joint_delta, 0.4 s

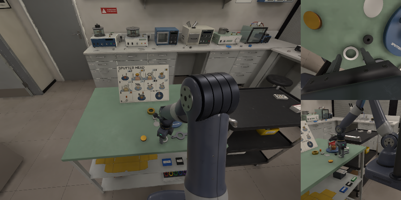R joints -14 34 103 0 43 -47, 437 90 21, 0 -1 -100, 87 -48 0, 62. Torso joints 499. Base. Head 3 40. Camera 26 158 674, 76 3 -65, 4 -100 0

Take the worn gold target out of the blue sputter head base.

R533487418500596467490 B500500500
